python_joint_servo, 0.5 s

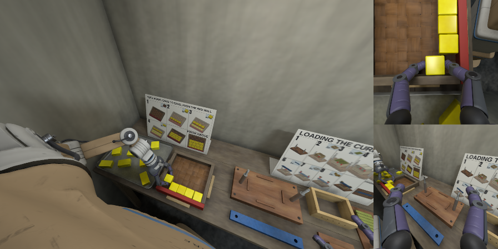R joints -17 31 23 102 -63 21 110, 359 -274 259, 63 77 -14, 77 -63 -1, 126, tips 0 -74 146, 0 74 147. L joints 4 45 -24 88 -64 -16 101, 282 288 38, 10 -47 -88, -98 -22 0, 35, tips 0 25 146, 0 -27 147. Torso joints 678. Base. Head 33 45. Camera 81 44 730, 59 39 -71, 55 -84 0
right.servo_j([-0.294, 0.533, 0.398, 1.779, -1.099, 0.364, 1.926])
right.gripper.move(0.126)
right.move_thumb(0.000, -0.074, 0.146)
right.move_index(0.000, 0.074, 0.147)
left.servo_j([0.078, 0.789, -0.412, 1.539, -1.113, -0.278, 1.762])
left.gripper.move(0.035)
left.move_thumb(0.000, 0.025, 0.146)
left.move_index(0.000, -0.027, 0.147)
torso.move(0.678)
base.move(0.000, 0.000, 0.000)
head.move(0.576, 0.784)

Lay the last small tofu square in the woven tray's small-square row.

right.servo_j([-0.293, 0.534, 0.399, 1.780, -1.099, 0.363, 1.929])
left.servo_j([0.314, 0.754, -0.559, 1.381, -1.312, -0.262, 1.875])
left.gripper.move(0.043)
left.move_thumb(0.000, 0.030, 0.146)
left.move_index(0.000, -0.031, 0.147)
